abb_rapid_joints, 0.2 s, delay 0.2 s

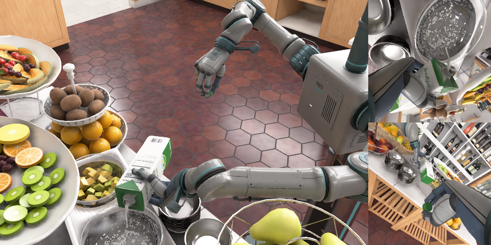R joints 135 58 75 118 76 73 -165, 499 -93 259, 13 5 -99, 87 48 14, 19, tips 15 29 122, 23 62 122, 6 64 122, -8 29 64, -17 31 56. L joints 104 40 75 59 121 54 -50, 779 164 201, 73 -68 1, 6 8 100, 60, tips 6 -13 121, 22 -88 123, 5 -90 123, -12 -93 119, -28 -96 101. Torso joints 791. Camera 824 726 833, -22 -75 -62, -96 29 0
T_ROB_R: MoveAbsJ [135.0,58.3,74.7,118.4,76.2,72.5,-165.4], vmax, fine, tool0;
T_ROB_R: g_MoveTo 19.4;
T_ROB_R: Set_thumb [14.7,28.8,121.9];
T_ROB_R: Set_index [23.5,62.3,122.4];
T_ROB_R: Set_middle [6.3,64.1,121.9];
T_ROB_R: Set_ring [-8.0,29.0,64.0];
T_ROB_R: Set_little [-17.4,30.8,56.3];
T_ROB_L: MoveAbsJ [104.3,39.7,75.1,59.3,121.1,53.6,-49.8], vmax, fine, tool0;
T_ROB_L: g_MoveTo 60.3;
T_ROB_L: Set_thumb [5.9,-13.4,121.5];
T_ROB_L: Set_index [22.0,-87.7,123.0];
T_ROB_L: Set_middle [4.9,-89.6,123.3];
T_ROB_L: Set_ring [-11.9,-92.8,119.3];
T_ROB_L: Set_little [-27.9,-95.9,101.5];
Set_torso [790.6];

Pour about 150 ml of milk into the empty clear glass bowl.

T_ROB_R: MoveAbsJ [135.2,58.4,74.8,118.7,76.1,72.6,-165.3], vmax, fine, tool0;
T_ROB_R: g_MoveTo 4.3;
T_ROB_R: Set_thumb [17.2,44.8,116.8];
T_ROB_R: Set_index [21.6,51.6,119.8];
T_ROB_R: Set_middle [6.3,58.4,119.7];
T_ROB_R: Set_ring [-8.2,29.3,62.9];
T_ROB_R: Set_little [-16.7,30.8,57.4];
T_ROB_L: MoveAbsJ [104.0,39.7,75.6,58.7,122.1,54.6,-49.8], vmax, fine, tool0;
T_ROB_L: g_MoveTo 45.5;
T_ROB_L: Set_thumb [17.0,-48.1,111.8];
T_ROB_L: Set_index [20.6,-70.2,123.5];
T_ROB_L: Set_middle [3.8,-71.9,120.7];
T_ROB_L: Set_ring [-12.0,-86.2,119.9];
T_ROB_L: Set_little [-28.4,-94.5,102.1];
